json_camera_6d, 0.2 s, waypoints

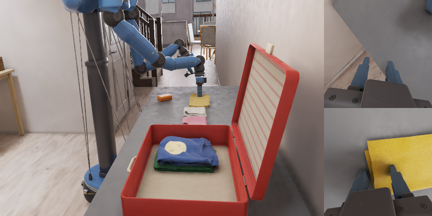R 254 -92 1958, 4 97 22, -10 22 -97, 48. L 235 -270 2128, 51 83 23, -77 55 -32, 36. Base. Camera 574, -4 -95 -32
{"right": {"position": [0.254, -0.092, 1.958], "rotation": [0.995, -0.013, -0.103, -0.098, 0.223, -0.970], "gripper": 0.048}, "left": {"position": [0.235, -0.270, 2.128], "rotation": [0.392, 0.011, -0.920, -0.768, 0.554, -0.321], "gripper": 0.036}, "base": [0.000, 0.000, 0.000]}

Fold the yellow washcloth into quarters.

{"right": {"position": [0.253, -0.088, 1.959], "rotation": [0.995, -0.013, -0.103, -0.097, 0.225, -0.970], "gripper": 0.048}, "left": {"position": [0.235, -0.270, 2.128], "rotation": [0.392, 0.011, -0.920, -0.768, 0.554, -0.321], "gripper": 0.036}, "base": [0.000, 0.000, 0.000]}
